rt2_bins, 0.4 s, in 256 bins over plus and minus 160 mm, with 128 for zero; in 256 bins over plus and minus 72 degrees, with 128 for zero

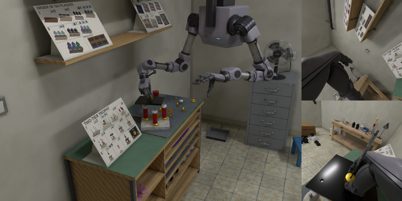R 469 -202 237, -19 24 -95, 71 71 3, 22, tips 15 25 124, 22 62 126, 5 62 125, -12 43 56, -28 40 51. L 421 286 427, 76 4 -65, -65 20 -73, 96, tips 15 12 123, 26 -105 124, 5 -106 125, -16 -106 122, -40 -102 103. Base. Camera 1421 1389 975, -48 -79 -38, -85 53 -4

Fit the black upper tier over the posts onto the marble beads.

0 120 150 122 128 128 145 235 128 128 128 128 128 128 128 128 128 128 128 128 128 128 128 128 128 128 128 128 128 0 128 128 128 128 128 128 128 128 128 128 128 128 128 128 128 128 128 128
